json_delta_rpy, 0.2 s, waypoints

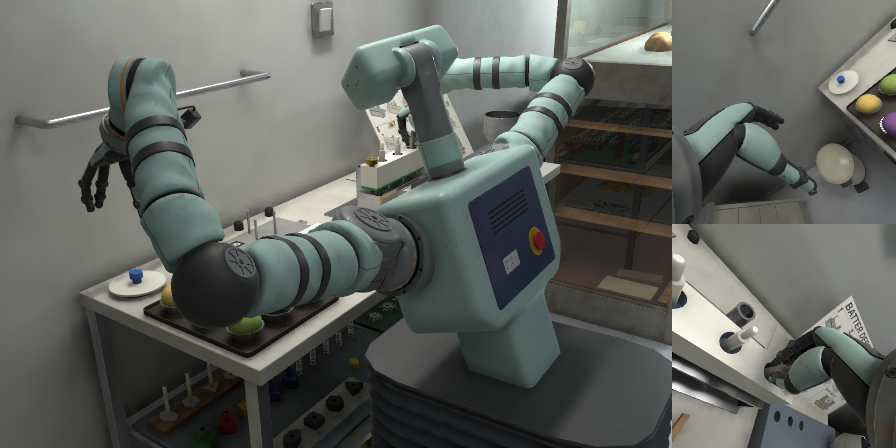R 468 -462 162, -3 -16 -99, 98 -22 1, 6, tips 13 28 104, 20 46 105, 5 47 105. L 419 421 273, 0 0 -100, -100 -9 0, 81, tips 13 10 103, 18 -89 104, 3 -90 105. Base. Camera -380 952 592, 57 -74 -37, -80 -60 -4

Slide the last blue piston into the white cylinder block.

{"right": {"position": {"x": -0.1, "y": 0.4, "z": -1.1}, "rotation": {"roll": 0.0, "pitch": 0.1, "yaw": 0.0}, "grip": 0.00, "thumb": {"thumb_x": 0.0, "thumb_y": 6.0, "thumb_z": -2.0}, "index": {"index_x": -0.5, "index_y": -2.5, "index_z": -1.5}, "middle": {"middle_x": -0.5, "middle_y": -4.0, "middle_z": -2.0}}, "left": {"position": {"x": -0.1, "y": 0.1, "z": -0.1}, "rotation": {"roll": 0.1, "pitch": 0.0, "yaw": 0.0}}, "base": {"forward": 0.0, "left": -0.1, "turn_left": 0.0}}
